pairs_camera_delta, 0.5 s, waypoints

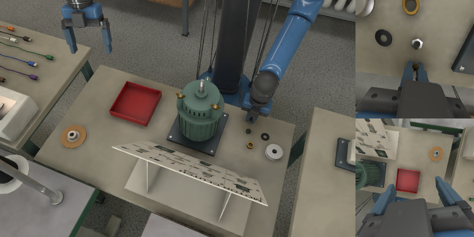R -254 -206 780, 1 77 64, -100 -2 4, 94. L 285 0 1033, 3 50 86, -93 -31 21, 12. Base. Camera 914, -3 -50 -86

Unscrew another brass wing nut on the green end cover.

R: position x=+0 y=+0 z=+0 | L: position x=+0 y=+0 z=+0 grip=+18 | base forward=+0 left=+0 turn_left=+0.0
